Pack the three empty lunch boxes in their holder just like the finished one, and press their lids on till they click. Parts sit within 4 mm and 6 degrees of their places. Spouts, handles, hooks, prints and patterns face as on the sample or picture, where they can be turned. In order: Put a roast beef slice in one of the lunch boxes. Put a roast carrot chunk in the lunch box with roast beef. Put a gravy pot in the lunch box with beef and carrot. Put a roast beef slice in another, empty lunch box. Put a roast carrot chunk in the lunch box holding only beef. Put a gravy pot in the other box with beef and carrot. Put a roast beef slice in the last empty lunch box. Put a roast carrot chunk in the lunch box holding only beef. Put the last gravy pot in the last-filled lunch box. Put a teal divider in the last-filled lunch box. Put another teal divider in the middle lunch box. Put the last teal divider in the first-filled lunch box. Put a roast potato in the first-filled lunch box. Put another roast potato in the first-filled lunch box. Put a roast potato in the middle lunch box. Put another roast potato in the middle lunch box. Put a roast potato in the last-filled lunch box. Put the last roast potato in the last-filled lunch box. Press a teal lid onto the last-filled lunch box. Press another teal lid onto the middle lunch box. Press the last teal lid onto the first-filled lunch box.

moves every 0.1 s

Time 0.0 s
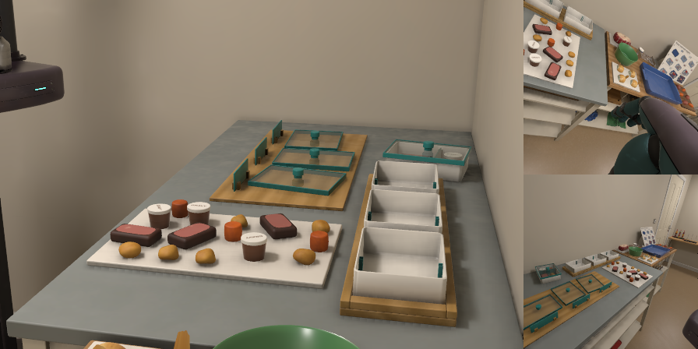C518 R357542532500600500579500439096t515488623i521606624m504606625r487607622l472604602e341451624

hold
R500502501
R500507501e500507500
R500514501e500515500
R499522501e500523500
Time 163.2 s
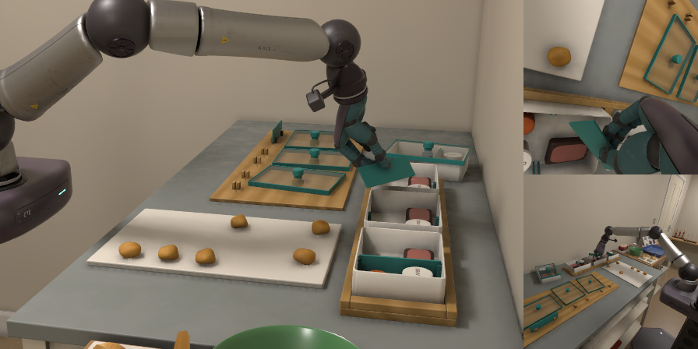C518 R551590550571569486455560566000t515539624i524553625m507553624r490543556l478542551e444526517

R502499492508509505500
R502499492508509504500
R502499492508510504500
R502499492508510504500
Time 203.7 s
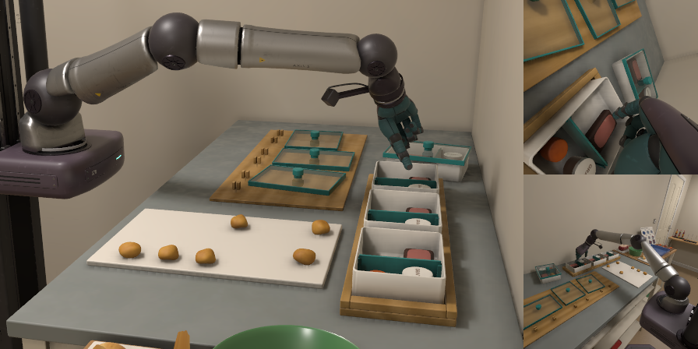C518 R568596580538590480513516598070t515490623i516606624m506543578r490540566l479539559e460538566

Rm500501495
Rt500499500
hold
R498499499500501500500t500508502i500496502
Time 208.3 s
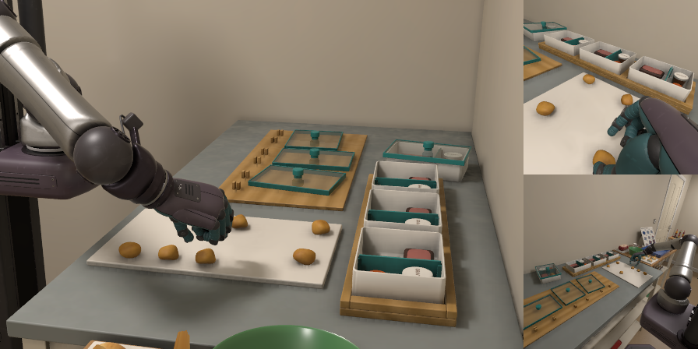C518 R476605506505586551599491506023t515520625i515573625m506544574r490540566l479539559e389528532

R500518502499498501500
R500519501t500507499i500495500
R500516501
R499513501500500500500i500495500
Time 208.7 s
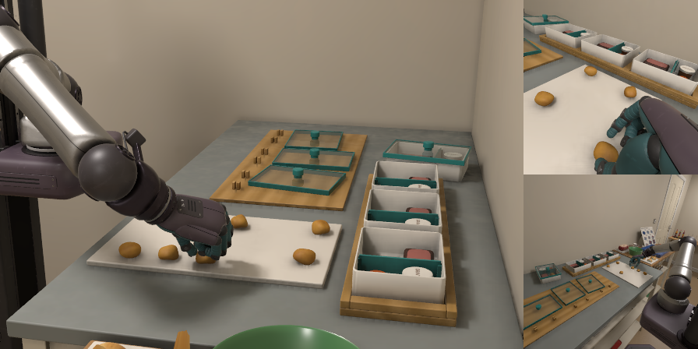C518 R476612506504586550599492507016t515526624i515570625m506544574r490540566l479539559e390531530

R499508501t500504500i500495500
Rt500502500
Rt500503499i501495499m500500497r500500498l500501498
Rt500504499i501495499r500500497l501500497
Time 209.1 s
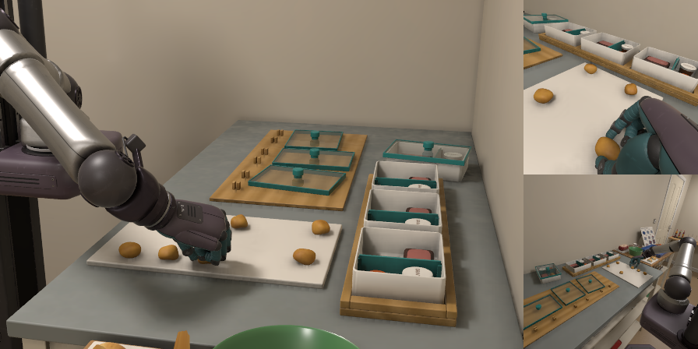C518 R476613506504586550599491507013t516528624i516567625m506544572r490540565l478540558e390532529

Rm500500497l501500497
Rm500500497r500500497l500500498
Rr500501498
Rt500504499i500495499m500500498l500501499
R500494502r500501499
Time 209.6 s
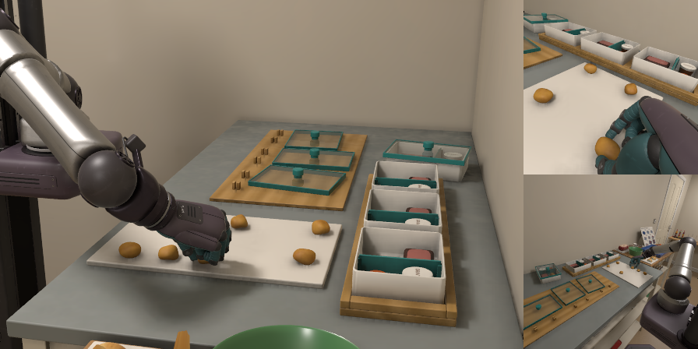C518 R476613506504586550599491507012t516528624i516567625m506544569r490541561l478540555e390532529

R500484502m500500499
R505476507500499500500r499500499l500500499
R512474515500498500500t500505499m500500499e502487506
R524479527500497500500
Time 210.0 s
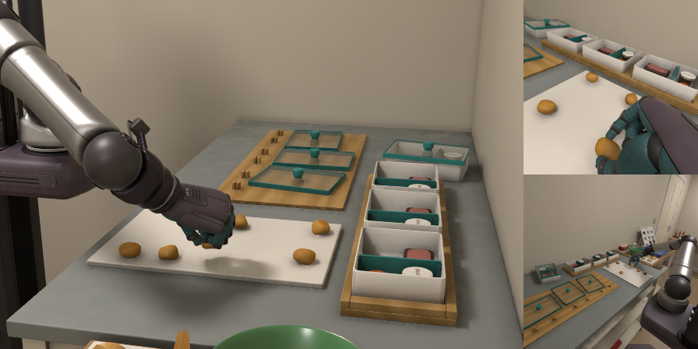C518 R478606509503586550599491508012t515528624i515566625m506544568r490541560l478540554e391529531

R535485538500496500500
R544489547500495499500
R548491552500494499500
R549491553500494499500
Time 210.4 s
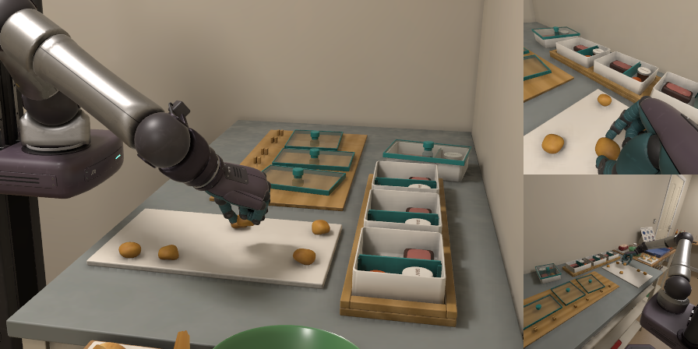C518 R491603521501586551599491513012t515528624i515566625m506544567r490541560l478540554e397526533

R550491554500494500500
R550491555500494500500
R550492555500494500500
R550492554500494499500
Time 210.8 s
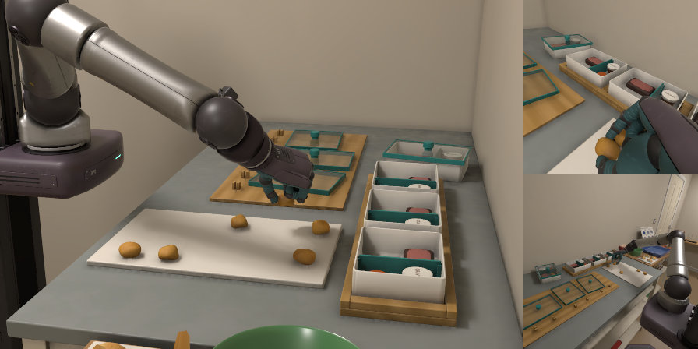C518 R510600541497586551597491521012t515528624i515566625m506544567r490541560l478540554e409524536

R550492553500494499500
R550492553500495499500
R549492554500495500500
R549493554499495500500
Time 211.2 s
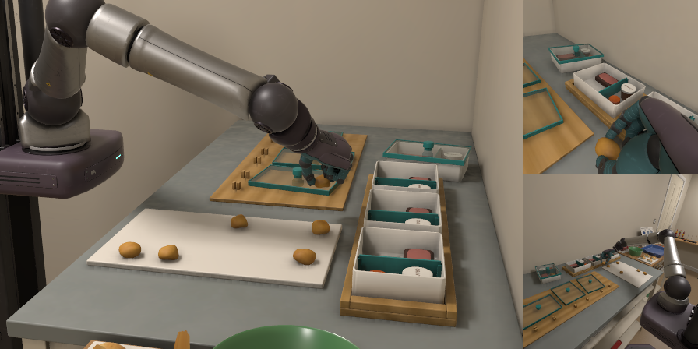C518 R527598559493586551596491528012t515528624i515566625m506544567r490541560l478540554e423525541

R548495553499494500500
R548496553500494499500
R549497553500494499500
R550498553500494499500
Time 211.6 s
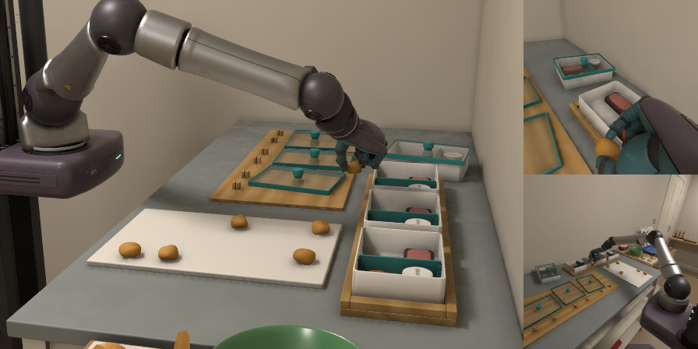C518 R544597576490586550593491535012t515528624i515566625m506544567r490541560l478540554e439529548

R550499554500495500500
R548499552500495500500
R545499549500495499500
R537502541500496499500t501504499
